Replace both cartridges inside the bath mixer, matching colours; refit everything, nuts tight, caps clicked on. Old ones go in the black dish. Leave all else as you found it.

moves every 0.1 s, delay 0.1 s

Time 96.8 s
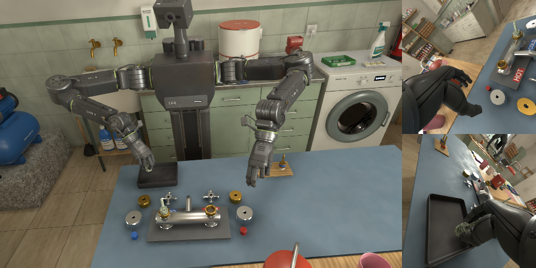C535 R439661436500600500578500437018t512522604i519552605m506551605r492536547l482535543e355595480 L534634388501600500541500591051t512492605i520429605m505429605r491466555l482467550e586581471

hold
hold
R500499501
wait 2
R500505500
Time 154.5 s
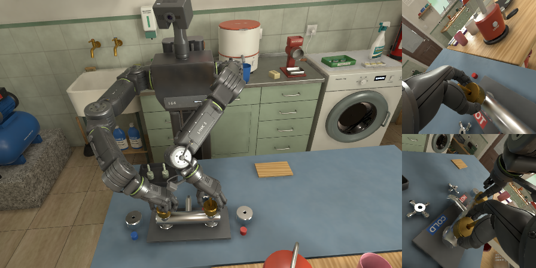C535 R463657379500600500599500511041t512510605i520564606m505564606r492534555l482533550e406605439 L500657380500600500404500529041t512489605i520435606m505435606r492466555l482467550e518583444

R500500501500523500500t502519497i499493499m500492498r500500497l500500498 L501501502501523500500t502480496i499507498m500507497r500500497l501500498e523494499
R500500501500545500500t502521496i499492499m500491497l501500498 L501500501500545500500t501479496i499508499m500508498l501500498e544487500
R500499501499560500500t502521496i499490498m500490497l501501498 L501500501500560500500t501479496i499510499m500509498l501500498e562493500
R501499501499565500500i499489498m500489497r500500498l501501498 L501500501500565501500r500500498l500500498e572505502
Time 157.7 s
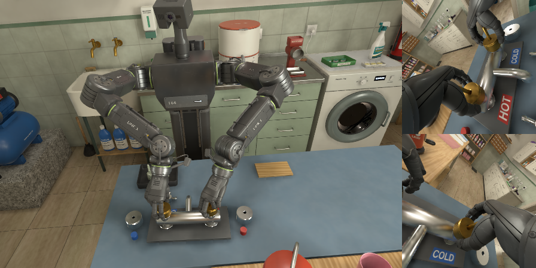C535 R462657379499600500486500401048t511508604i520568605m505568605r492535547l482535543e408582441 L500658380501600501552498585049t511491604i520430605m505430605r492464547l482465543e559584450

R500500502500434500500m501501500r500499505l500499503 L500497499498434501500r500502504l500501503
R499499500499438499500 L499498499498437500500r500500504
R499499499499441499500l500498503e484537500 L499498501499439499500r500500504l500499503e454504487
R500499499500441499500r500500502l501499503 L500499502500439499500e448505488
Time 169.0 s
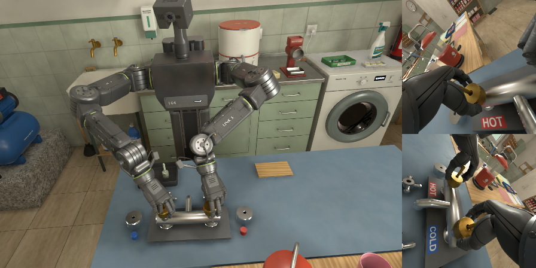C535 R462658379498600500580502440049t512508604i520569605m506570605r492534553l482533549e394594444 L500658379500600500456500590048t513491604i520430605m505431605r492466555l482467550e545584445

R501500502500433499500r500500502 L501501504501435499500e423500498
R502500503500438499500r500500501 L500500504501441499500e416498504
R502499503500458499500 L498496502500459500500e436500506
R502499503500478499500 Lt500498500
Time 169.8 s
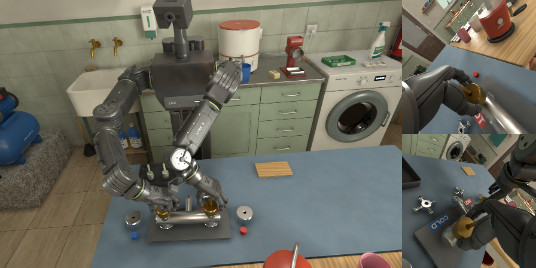C535 R463658379500600500596500528049t512508604i520569605m506570605r492534555l482533550e414607438 L500658380500600500402500522048t513491604i520430605m505431605r492466555l482467550e514583445

Rt500502500i500499500m500499500 Lt500499500i500501500m500501500
Rt500506500i500495500m500495500 Lt500495500i500505500m500505500
L500500502
R500500502t501500500i500495500m500495500 Lt500495500i500505500m500505500
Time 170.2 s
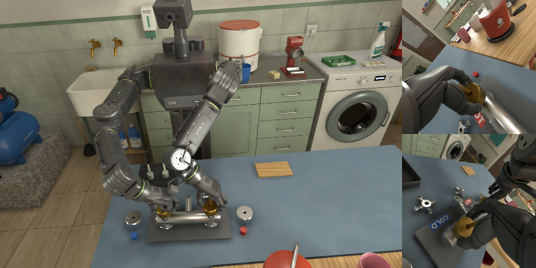C535 R463658379500600500596500528042t512511604i520565605m506566605r492534555l482533550e414607438 L500658380500600500403500522042t513489604i520434605m505434605r492466555l482467550e514583445

Rt500499500i500498500m500495500 Lt500501500i500505500m501500500
Rt500501500i500499500m500499500 L501500502t500491499i499504500m500505499
R500500502500501501500t501518498i499493499m499494498r500500499l500500499 Lt501477495i499510498m500511497r500500498l500500498
R500500502500515501500t503531492i498486497m499488495r500500497l500500498 L501501502500514500500t503464488i498516496m499517494l501500498e516497498
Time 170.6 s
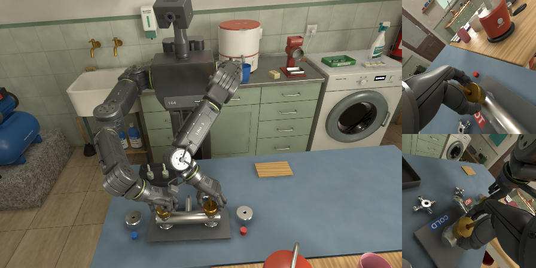C535 R463658379500600500596500528040t512512604i520564605m505564605r492534555l482533550e414607438 L500658380500600500403500522039t513487604i520436605m505436605r492466555l482467549e514583445

R500500502500534501500t504537488i498482496m499483494l501500498 L502501501500534500500t503464488i498518496m499517494r500500497e537491497
R500499502499551500500t503527493i499487497m500488496r500500497l501500498 L502500501500551500500t503463487i498519495m500519494l501500498e557490497
R500499502499559499500t503527493i499485497m500487496l501500498 L501500501500560501500m500518494r500500498e570500498
R500499502499561499500t504531490i498483496m500485495r500500498l500500498e464466513 L500500501500561501500r500500498l500500498e574513500
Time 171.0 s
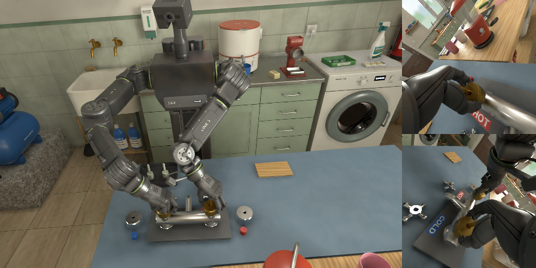C535 R462658379498600500599502490038t511514604i520564605m505564605r492533552l483533547e403605440 L500658380501600501417500556037t514486604i520437605m505437605r492466552l483467547e523581444

R501499502499560498500t505534488i497481495m499483494r500500498l500500498 L500500500500560501500t501463486m500517494r500500498l500500498
R501499502499557498500t505535488r500500498l500500498 L501500500499558501500
R500499503499555498500r500500498e512458501 L501500501499557501500r500500498l500499498
R500499502500551499500t506535488r500501498l500501498e513477499 L500500501499552501500
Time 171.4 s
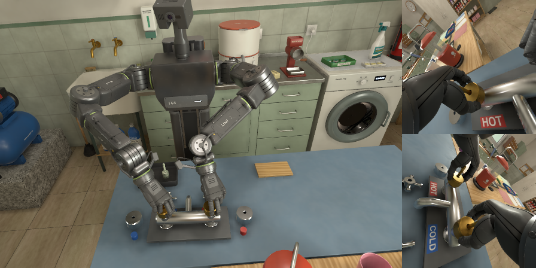C535 R462658379499600500566501425037t510514604i519564605m504563605r492533549l482533545e396588444 L500658380500600501479500598037t513486604i520437605m504437605r492466550l482467545e549583446

R500499501499542499500 L501500501500542501500
R500499501499532499500 L500500501500532500500r499499498l500499499
R500499501499525500500 L500500501500525500500
R500499502500523500500r499501499l500501499 L500500501499522500500
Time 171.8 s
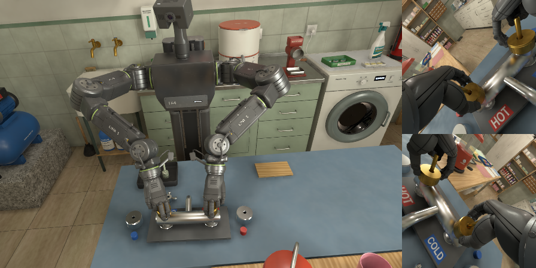C535 R462658379500600500529500404037t511514604i519564605m504564605r492534548l482534543e398585443 L500658380501600500521499598037t513486604i521437605m505437605r491465548l482466543e557584449

R500499502500522501500 L500500501499521501500
R500499502500522500500 L500500501500521501500
R500499502500523500500 L500500501500522500500e506508501
R500499502500524500500 L500500501500524500500
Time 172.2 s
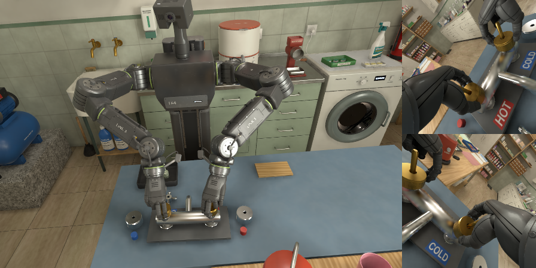C535 R462658379500600500505500400037t511514604i519564605m504564605r491535547l482535543e402585442 L500658380500600500544500590037t513486604i521437605m505437605r491465547l482466543e560586450

R500499502500525500500 L500500501500525500500
R500499502500525501500 L500500501500525500500
R499499502500526501500e522501495 L500500501500525500500
R500499501500493500500t511534488m500482494r500501500 L499499502500493500500
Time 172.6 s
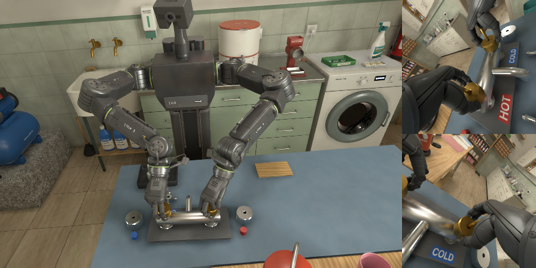C535 R462658379500600500481500402036t506515604i521564605m504564605r491535547l482535543e406585441 L500658380500600500565500576037t514486604i521437605m505437605r491465547l482466543e562590450

R500499501t514533489
L499499502
hold
hold
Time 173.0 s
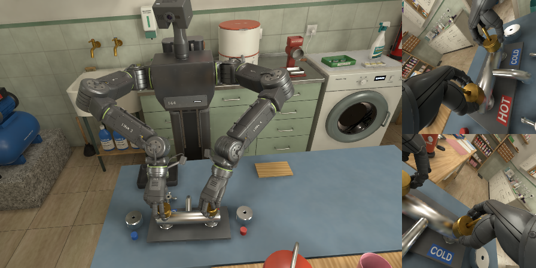C535 R462658379500600500490500400036t511515604i520564605m504563605r491536547l482535543e405585441 L499658380500600500558500582037t510486604i521438605m505437605r491465547l482466543e562589450

R502499501500507500500 L501499501499507500500
R502499501500515500500 L501499501499514500500
R502499502500521500500 L501499501499520501500
R502499502500523500500 L501499501500522501500
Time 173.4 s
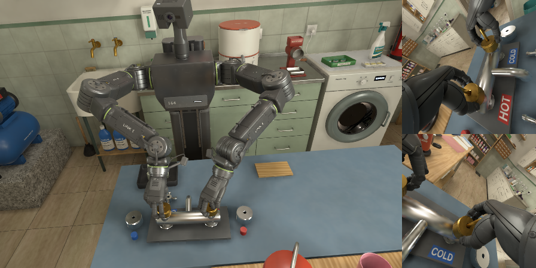C535 R462658379500600500479500402036t507515604i521564605m504563605r491536547l482535543e407586441 L500658380500600500567500575037t512486604i521437605m505437605r491465547l482466543e563591450

R501499502500524500500t513534488i497480495 L500499502500523501500
R500499501500494500500t516534488 L500499502500493500500
hold
R500499501500485500500t519534487
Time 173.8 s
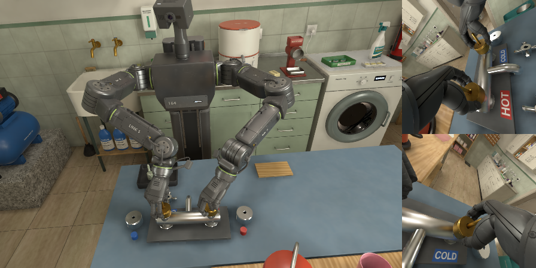C535 R462658379500600500471500404036t506515604i521564605m505563605r491536547l482535543e410586440 L500658380500600500573500569037t513486604i521437605m505437605r491465547l482466543e564596450

hold
R503499501 Lt507463487m500518494r500499499l500499500
R503499501500503500500t513535487i497479494m500485495e507497499 L501499501500503500500
R503499501500507500500e510499498 L501499501500507500500
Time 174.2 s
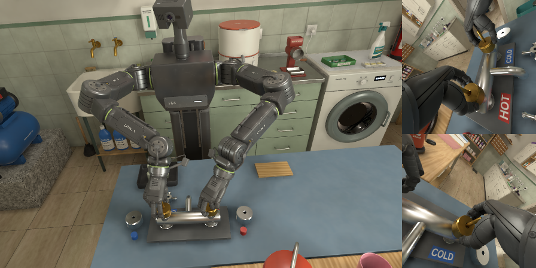C535 R461658379500600500479500402036t510515604i520564605m505562605r491536547l482535543e406586441 L500658380500600500567500574037t511486604i521437605m505436605r491464547l482465543e563592450

R503499501500511500500 L501499501500511500500
R502499501500514500500 L501499501500513500500
R502499501500515500500 L500499501500514500500
R502499501500515500500t516535487 L500500502500514500500
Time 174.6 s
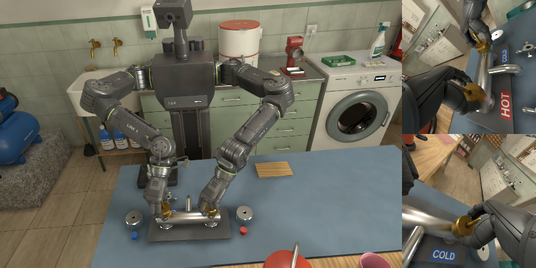C535 R461658379500600500469500405036t508515604i520564605m505562605r491536547l482535543e408586441 L500658380500600500575500566037t514486604i521437605m505437605r491464547l482465543e564595450

R502499501500512500500 L500499502500512500500
R503499501500508500500t518535486m500487495
hold
Lt499463486i498520495r500499500
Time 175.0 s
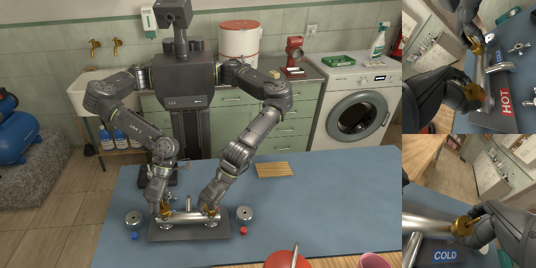C535 R461658379500600500458500409034t508515604i520563605m505560604r491536547l482535543e411586440 L500658379500600500582500557037t517486604i520437605m504437605r491464547l482465543e563598450

hold
L500500502500501501500
hold
hold
